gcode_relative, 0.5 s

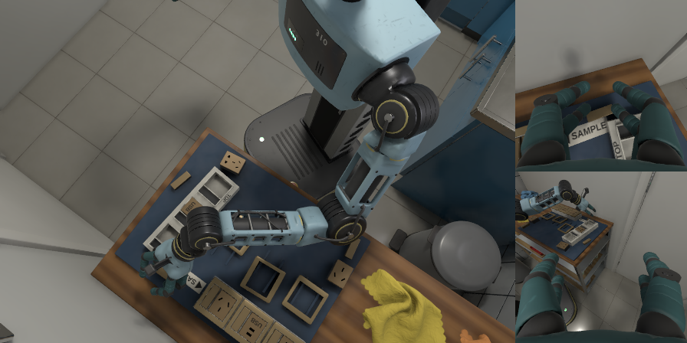R 359 -300 299, 52 70 -49, 82 -57 5, 112, tips 19 -66 131, 19 66 131, -19 66 131, -19 -66 131. L 652 232 86, 71 8 -70, 10 -100 -1, 30, tips 19 23 131, 19 -23 130, -19 -23 130, -19 23 130. Base. Camera 463 343 987, -15 -23 -96, -86 51 2

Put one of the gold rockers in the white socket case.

T1 G91 G1 X-0.1 Y0.3 Z0.1
T2 G91 G1 X-3.7 Y0.6 Z1.3 A0.3 B-3.7 C-20.0 S32.0
T2 M100 (thumb) 0.0 5.0 0.7
T2 M100 (index) 0.0 -8.0 2.5
T2 M100 (middle) 0.0 -7.2 2.5
T2 M100 (ring) 0.0 6.8 2.5
